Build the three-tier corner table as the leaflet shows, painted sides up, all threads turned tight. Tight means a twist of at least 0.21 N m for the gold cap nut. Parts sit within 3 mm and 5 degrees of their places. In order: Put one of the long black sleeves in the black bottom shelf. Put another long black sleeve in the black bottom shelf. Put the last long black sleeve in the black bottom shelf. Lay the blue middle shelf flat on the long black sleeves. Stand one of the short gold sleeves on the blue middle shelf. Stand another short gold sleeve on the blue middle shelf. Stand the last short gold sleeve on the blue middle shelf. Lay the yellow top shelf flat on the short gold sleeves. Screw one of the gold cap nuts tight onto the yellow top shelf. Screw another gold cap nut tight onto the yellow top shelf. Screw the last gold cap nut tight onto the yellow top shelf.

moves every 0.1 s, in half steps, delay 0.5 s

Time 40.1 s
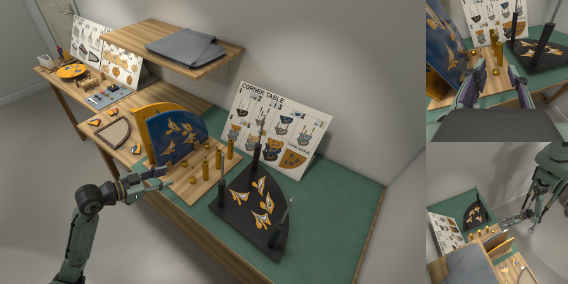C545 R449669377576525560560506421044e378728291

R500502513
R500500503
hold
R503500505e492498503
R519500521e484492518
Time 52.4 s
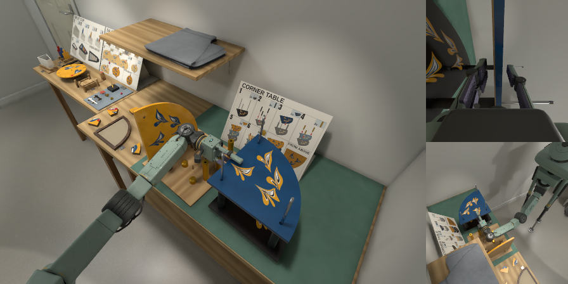C545 R517659383578505438501400494040e421671346

R425496470567468526500
R423508461566470528500
R435528471563470531500
R449546485563470531500
R465556504562472532500
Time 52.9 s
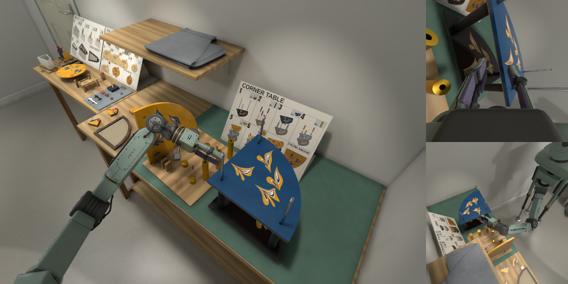C545 R499656385587545480529420447043e390677346

R473560516561472531500e469504487
R482548521550476524500
R487536518537480518500
R494520510519488511500
R497506503507496504500
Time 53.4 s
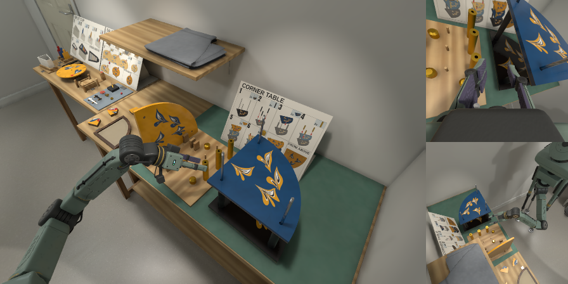C545 R484664380571561535561471427043e370680340

hold
R500500500
R503504503
R514516517
R530528533
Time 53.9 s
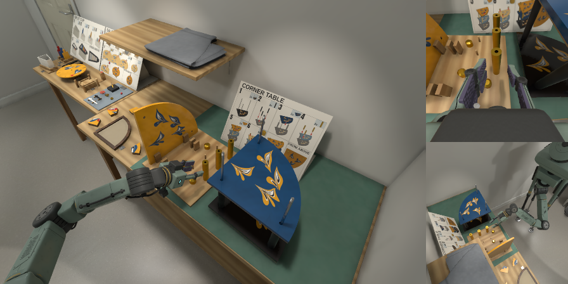C545 R481672384556556561573500432043e368681339

R540540545e529504509
R543544548
R536538544
R531532534
R517518520
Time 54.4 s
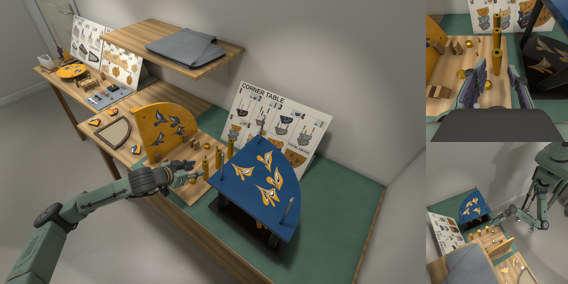C545 R484675387557556561573500432043e370683339

hold
R500500500
R500500500502500501460
R500502500502500501460
R500500500500500500460
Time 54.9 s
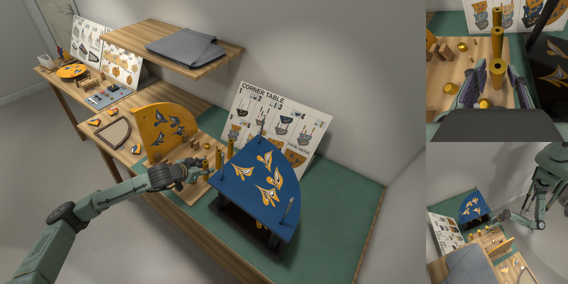C545 R493684397557556560573500432043e377684341

R500500500500500500460
hold
R500500500
hold
hold
hold
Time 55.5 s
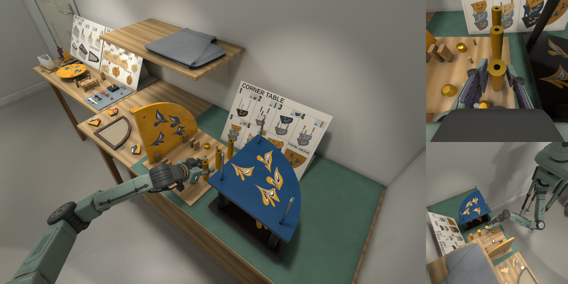C545 R493684397556556561573500432029e377684341

hold
R500474500
R500446500e506464518
R503420500e509446526
R504408501502498501500e515438529
